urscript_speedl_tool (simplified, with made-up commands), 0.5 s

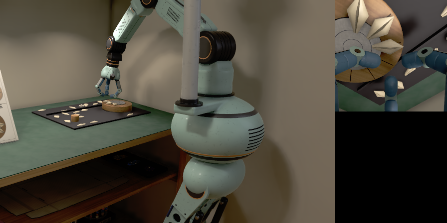R -254 453 1912, -12 99 -2, -94 -11 31, 30, tips 0 -23 133, 20 12 133, -20 11 132. Base. Camera 518, 2 25 97, 100 -9 0

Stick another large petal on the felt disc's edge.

speedl(in_tool([-0.123, 0.107, 0.014, 0.04, -0.12, 1.22]), a=5)
rq_move(201)
set_thumb([0.000, 0.000, 0.000])
set_index([0.000, 0.000, 0.000])
set_middle([0.000, 0.000, 0.000])
set_base([0.000, 0.000, 0.000])
